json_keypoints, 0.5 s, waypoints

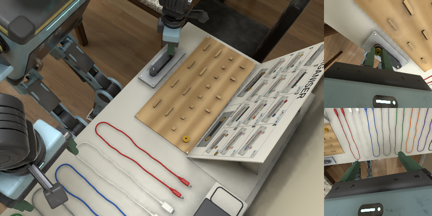R 425 -345 271, 0 1 -100, 0 -100 -1, 110. L 370 185 44, 0 -1 -100, 40 -92 0, 19. Base. Camera 660 -363 813, -23 40 -89, 84 53 2
{"right": {"points": [425.0, -345.6, 391.4, 425.1, -279.6, 271.9, 425.3, -409.6, 270.8]}, "left": {"points": [369.9, 185.7, 163.8, 377.6, 167.4, 43.9, 362.1, 202.8, 43.7]}, "base": [0.0, 0.0, 0.000]}

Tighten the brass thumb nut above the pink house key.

{"right": {"points": [425.3, -344.6, 391.5, 425.3, -279.6, 271.5, 425.2, -409.6, 271.5]}, "left": {"points": [370.3, 185.5, 162.7, 360.0, 173.9, 42.8, 379.6, 196.6, 42.7]}, "base": [0.6, 0.0, 0.000]}
